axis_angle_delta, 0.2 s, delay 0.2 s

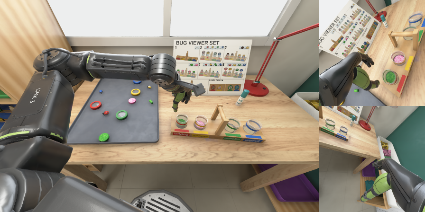R 195 -467 919, 0 0 -100, 99 -14 0, 96, tips 15 -12 123, 21 106 124, 4 106 125, -13 107 122, -28 104 102. L 457 63 849, 1 0 -100, -94 35 -1, 52, tips 15 -13 125, 23 -81 125, 7 -80 125, -10 -41 63, -22 -40 56. Base. Head 20 45. Camera 96 26 1191, 67 24 -71, 34 -94 0

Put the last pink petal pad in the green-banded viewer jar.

right position: 0.0 0.0 0.0; thumb: 0.0 0.0 0.0; index: 0.0 0.0 0.0; ring: 0.0 0.0 0.0
left position: 1.7 12.0 -1.6; rotation: -0.02 -0.03 -1.00 2.9; gripper: 5.2; thumb: 0.0 0.0 0.0; index: 0.0 0.0 0.0; middle: 0.0 -0.1 0.0; ring: 0.0 0.0 0.2; little: 0.0 0.0 0.2
base: 0.0 0.0 0.0
